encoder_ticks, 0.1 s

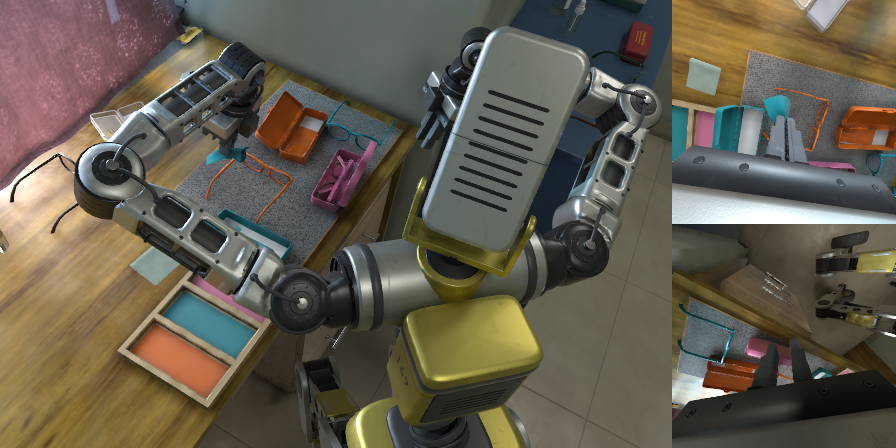R joints 112 44 -91 107 -64 86 -29, 399 -116 172, -2 26 -97, -100 -6 0, 17. L joints 128 53 -113 107 -78 92 -84, 438 272 164, 14 14 -98, 73 -68 1, 2. Torso joints 235. Base. Camera -368 340 961, 58 -22 -78, -24 -97 10
3317,2550,1016,3262,1325,3028,1719,17,3507,2650,757,3262,1158,3100,1096,2,235,0,0,2048

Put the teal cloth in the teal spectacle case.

3317,2550,1016,3262,1324,3028,1719,17,3532,2718,773,3360,1236,3124,1138,0,235,0,0,2048
